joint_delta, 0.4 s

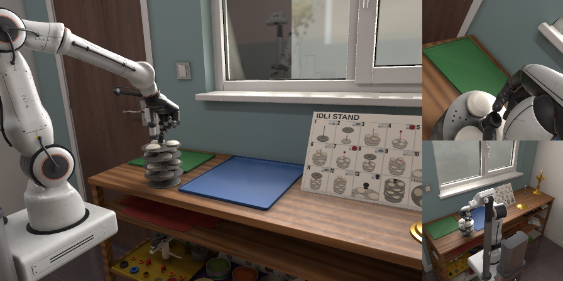R joints 12 -14 129 20 42 -61, 513 -9 1006, 0 0 -100, 95 31 0, 17, tips 24 40 154, 25 94 156, 9 62 105, -14 57 93, -30 56 84. Torso joints 461. Base. Camera -398 -873 1312, 80 55 -25, 55 -83 -6

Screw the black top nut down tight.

R555578427557692121499t500501500i500499500m500500500r500500500l500500500 B500500500
